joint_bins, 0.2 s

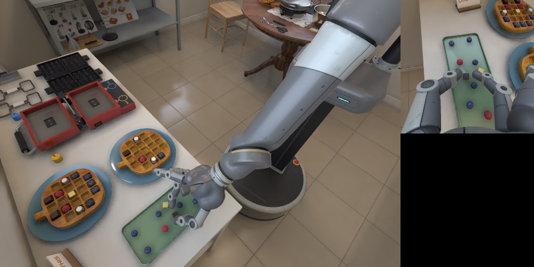R joints -6 47 -13 111 45 -19 77, 711 -136 56, 56 -33 -76, -44 -89 7, 22, tips 0 -23 176, 30 125 157, 0 22 179, -30 124 157. Torso joints 827. Camera 823 -2 635, -51 -34 -79, -60 80 5

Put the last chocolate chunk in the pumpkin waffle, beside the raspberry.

131 132 132 126 126 124 131 36 128 128 128 128 128 128 128 128 128 128 128 128 128
